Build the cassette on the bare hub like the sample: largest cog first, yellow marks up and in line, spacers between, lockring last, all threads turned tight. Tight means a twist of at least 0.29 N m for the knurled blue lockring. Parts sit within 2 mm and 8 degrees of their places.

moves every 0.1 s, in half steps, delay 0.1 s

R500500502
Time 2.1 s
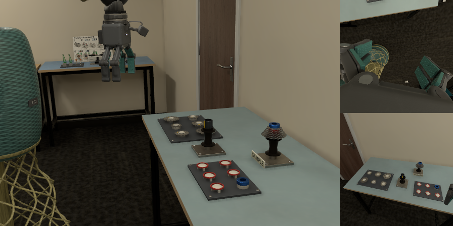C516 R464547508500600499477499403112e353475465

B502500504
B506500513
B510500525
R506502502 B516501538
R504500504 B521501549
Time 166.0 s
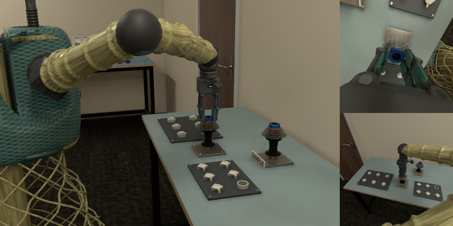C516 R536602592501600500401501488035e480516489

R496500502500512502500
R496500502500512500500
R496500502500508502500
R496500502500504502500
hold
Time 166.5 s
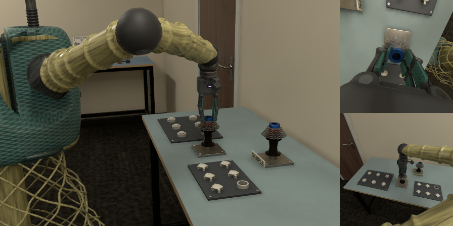C516 R536602592501600500400501496035e480516489

hold
R496500502500506502500e502506498
R496500502500512502500
R496500502500512502500
R496500502500508502500
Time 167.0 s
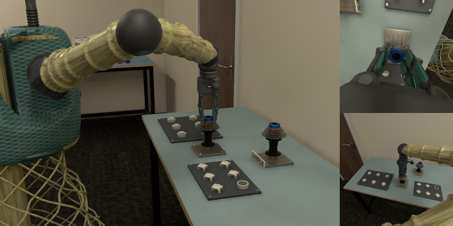C516 R536602592501600500400501501035e480516489

R496500502500504502500
R496500502500502502500
hold
hold
R496500502500506502500
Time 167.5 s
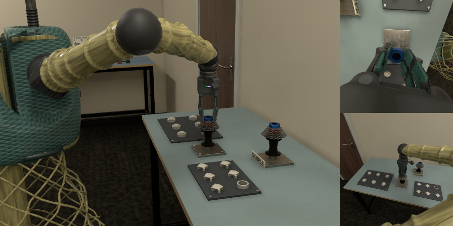C516 R536602592501600500400501506035e480516489

R496500502500512502500
R496500502500512502500
R496500502500508502500
R496500502500504502500
hold
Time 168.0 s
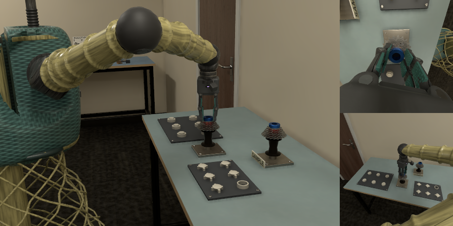C516 R536602592501600500401501514035e480515489

hold
R496500502500506502500
R496500502500512502500
R496500502500512502500
R496500502500508502500
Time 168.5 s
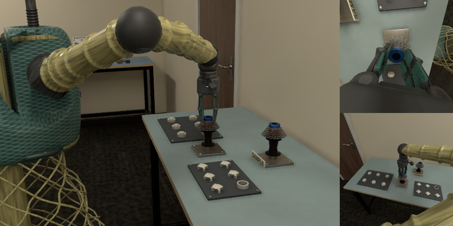C516 R536602592501600500402501519035e480515489

R496500502500506502500
hold
hold
hold
hold
hold
hold
hold
R498498502500500500500
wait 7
R498498502500500500517
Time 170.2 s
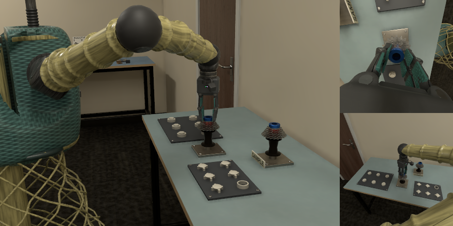C516 R536602592500600500402500522035e480514490

hold
hold
hold
R500498500
R500484500500502500500
R498468502500502500526
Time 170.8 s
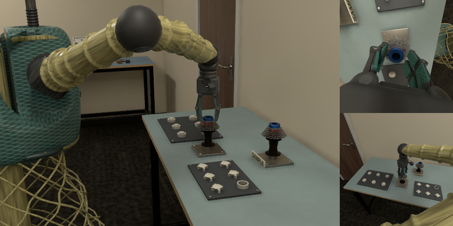C516 R536602592500600500402500522052e480514490

R498446502
R498432502500500500537e486484495
R500430502e488486497
R500436500e490484501
R500450500e492486501
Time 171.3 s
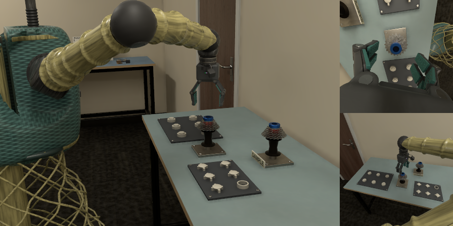C516 R535587592501600500403501523089e477511488

R500466502
R500484502
hold
R498500500
hold
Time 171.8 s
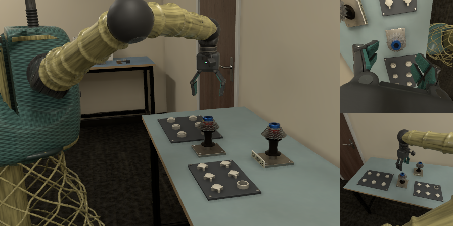C516 R535580592500600500403500523089e476508489

hold
hold
R500500502
hold
hold
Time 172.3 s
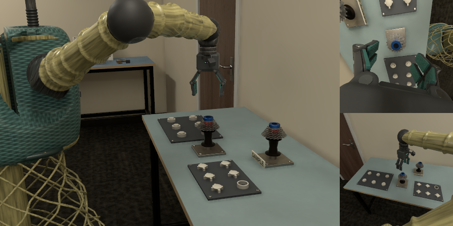C516 R535580592500600500403500523089e476508488

hold
hold
hold
hold
hold
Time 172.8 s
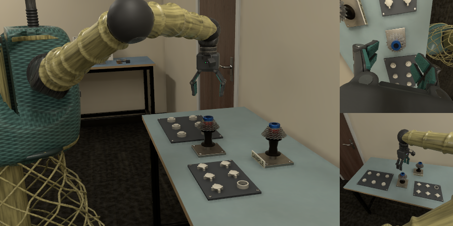C516 R535580592500600500403500523089e476508488

done
